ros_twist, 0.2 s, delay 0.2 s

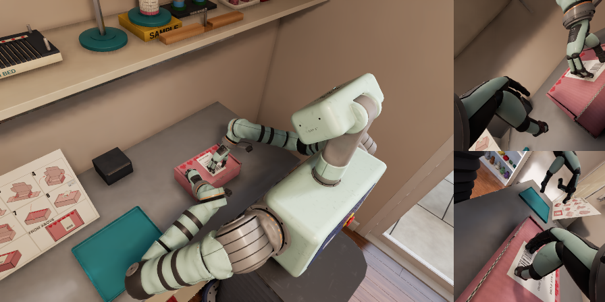R 424 -71 85, 1 0 -100, 8 100 0, 39, tips 12 14 105, 18 65 105, 4 65 105. L 390 99 164, 41 -8 -91, -89 17 -42, 42, tips 13 -2 104, 12 -76 105, 6 -37 62. Base. Camera -92 491 1017, 44 -52 -73, -68 -73 10

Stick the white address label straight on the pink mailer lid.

right_twist: {linear: {x: 0.000, y: 0.000, z: 0.000}, angular: {x: 0.00, y: 0.00, z: 0.00}}
right_gripper: {position: 0.039}
right_thumb: {thumb_x: 0.000, thumb_y: 0.000, thumb_z: 0.000}
right_index: {index_x: 0.000, index_y: 0.000, index_z: 0.000}
right_middle: {middle_x: 0.000, middle_y: 0.000, middle_z: 0.000}
left_twist: {linear: {x: 0.000, y: 0.000, z: 0.000}, angular: {x: 0.00, y: 0.00, z: 0.00}}
left_gripper: {position: 0.042}
left_thumb: {thumb_x: 0.000, thumb_y: 0.000, thumb_z: 0.000}
left_index: {index_x: 0.000, index_y: 0.000, index_z: 0.000}
left_middle: {middle_x: 0.000, middle_y: 0.000, middle_z: 0.000}
cmd_vel: {linear: {x: 0.000, y: 0.000}, angular: {z: 0.00}}
